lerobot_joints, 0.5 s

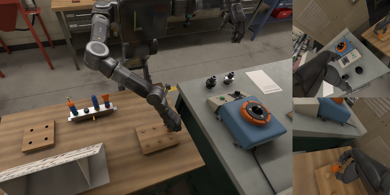R joints 85 19 -109 69 -98 33 -162, 592 -26 907, 0 0 -100, 77 64 0, 34, tips 15 23 124, 24 72 125, 6 71 125, -10 40 66, -22 39 60. L joints 101 86 -60 128 91 -94 41, 336 351 1223, 0 0 -100, -100 0 0, 96, tips 15 12 123, 21 -106 124, 4 -106 125, -13 -107 122, -28 -104 102. Torso joints 361. Base. Camera 917 -317 1640, -57 25 -78, 33 94 6
{"right_j1.pos": 85.4, "right_j2.pos": 19.2, "right_j3.pos": -108.8, "right_j4.pos": 69.4, "right_j5.pos": -98.3, "right_j6.pos": 33.1, "right_j7.pos": -162.2, "right_grip.pos": 35, "right_thumb_x.pos": 15.2, "right_thumb_y.pos": 22.8, "right_thumb_z.pos": 123.9, "right_index_x.pos": 23.7, "right_index_y.pos": 71.6, "right_index_z.pos": 125.2, "right_middle_x.pos": 6.3, "right_middle_y.pos": 71.2, "right_middle_z.pos": 125.0, "right_ring_x.pos": -10.2, "right_ring_y.pos": 40.4, "right_ring_z.pos": 66.1, "right_little_x.pos": -21.6, "right_little_y.pos": 38.8, "right_little_z.pos": 59.8, "left_j1.pos": 100.5, "left_j2.pos": 85.8, "left_j3.pos": -60.2, "left_j4.pos": 127.6, "left_j5.pos": 90.5, "left_j6.pos": -93.7, "left_j7.pos": 41.2, "left_grip.pos": 100, "left_thumb_x.pos": 15.0, "left_thumb_y.pos": 12.0, "left_thumb_z.pos": 123.1, "left_index_x.pos": 21.1, "left_index_y.pos": -105.6, "left_index_z.pos": 124.2, "left_middle_x.pos": 4.0, "left_middle_y.pos": -106.2, "left_middle_z.pos": 125.3, "left_ring_x.pos": -12.5, "left_ring_y.pos": -106.9, "left_ring_z.pos": 121.5, "left_little_x.pos": -28.1, "left_little_y.pos": -104.4, "left_little_z.pos": 102.2, "t1.pos": 361.0, "forward.pos": 0.0, "left.pos": 0.0, "turn_left.pos": 0.0}

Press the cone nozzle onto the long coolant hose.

{"right_j1.pos": 82.5, "right_j2.pos": 18.0, "right_j3.pos": -109.2, "right_j4.pos": 66.6, "right_j5.pos": -99.0, "right_j6.pos": 30.9, "right_j7.pos": -163.1, "right_grip.pos": 35, "right_thumb_x.pos": 15.0, "right_thumb_y.pos": 22.9, "right_thumb_z.pos": 123.9, "right_index_x.pos": 23.9, "right_index_y.pos": 71.7, "right_index_z.pos": 125.2, "right_middle_x.pos": 6.3, "right_middle_y.pos": 71.3, "right_middle_z.pos": 125.1, "right_ring_x.pos": -10.2, "right_ring_y.pos": 40.5, "right_ring_z.pos": 66.1, "right_little_x.pos": -21.3, "right_little_y.pos": 38.7, "right_little_z.pos": 59.8, "left_j1.pos": 100.5, "left_j2.pos": 85.9, "left_j3.pos": -60.2, "left_j4.pos": 127.6, "left_j5.pos": 90.5, "left_j6.pos": -93.7, "left_j7.pos": 41.2, "left_grip.pos": 100, "left_thumb_x.pos": 15.0, "left_thumb_y.pos": 12.0, "left_thumb_z.pos": 123.1, "left_index_x.pos": 21.1, "left_index_y.pos": -105.6, "left_index_z.pos": 124.2, "left_middle_x.pos": 4.0, "left_middle_y.pos": -106.2, "left_middle_z.pos": 125.3, "left_ring_x.pos": -12.5, "left_ring_y.pos": -106.9, "left_ring_z.pos": 121.5, "left_little_x.pos": -28.1, "left_little_y.pos": -104.4, "left_little_z.pos": 102.2, "t1.pos": 361.0, "forward.pos": -0.1, "left.pos": 0.0, "turn_left.pos": 0.0}
